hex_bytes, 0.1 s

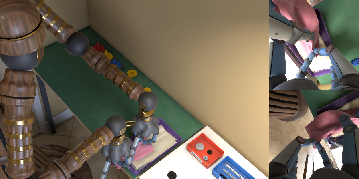R -40 1439 824, 0 100 1, 86 0 -51, 1, tips 0 -6 175, 116 0 177, 2 15 174, -115 0 177. L 82 1453 947, -2 100 -5, -86 0 51, 0, tips 0 11 175, 115 0 177, 0 -8 173, -115 0 177. Base. Camera 2297, 2 75 66, 100 -3 0

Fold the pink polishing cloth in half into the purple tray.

81A7FF7BF7EC80A7E3FFF8008008008008008008008008008008008007EF7FC7A7800800800FFF800800800800800800800800800800800800800800800
